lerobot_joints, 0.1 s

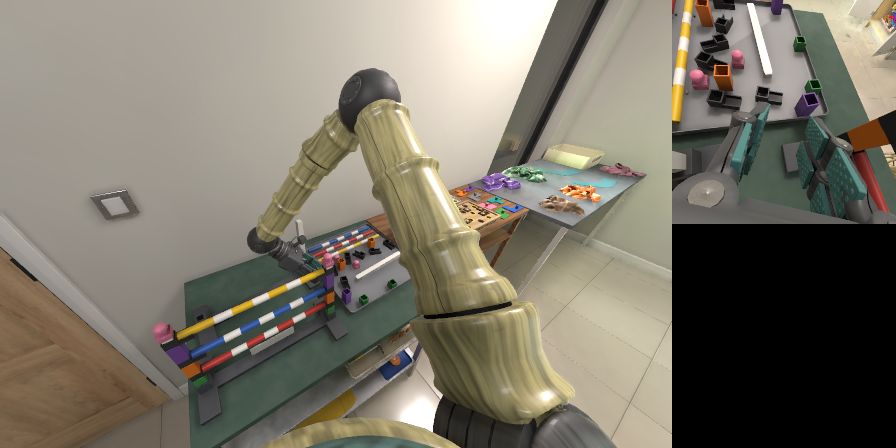R joints 124 15 25 107 -66 -78 -9, 649 -268 139, -25 -64 -73, -93 37 0, 42. Torso joints 678. Base. Camera 126 -45 744, 71 -42 -57, -51 -86 0
{"j1.pos": 124.5, "j2.pos": 15.0, "j3.pos": 25.2, "j4.pos": 106.7, "j5.pos": -66.4, "j6.pos": -78.2, "j7.pos": -8.8, "grip.pos": 38, "t1.pos": 678.3, "forward.pos": 0.0, "left.pos": 0.0, "turn_left.pos": 0.0}

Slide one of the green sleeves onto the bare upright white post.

{"j1.pos": 126.0, "j2.pos": 20.2, "j3.pos": 22.9, "j4.pos": 108.6, "j5.pos": -64.1, "j6.pos": -77.7, "j7.pos": -5.3, "grip.pos": 38, "t1.pos": 679.8, "forward.pos": 0.1, "left.pos": 0.0, "turn_left.pos": 0.0}
